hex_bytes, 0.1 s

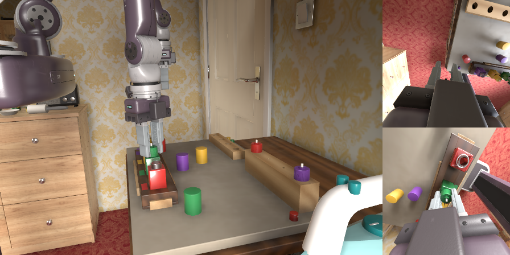R -101 186 611, 1 100 0, -69 1 -72, 27. L -101 64 983, 1 100 1, 24 0 -97, 27. Base. Camera 291, -1 22 98, 100 4 0

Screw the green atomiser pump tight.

8008008008017FCAA6FFF800800800800800800B67800800800
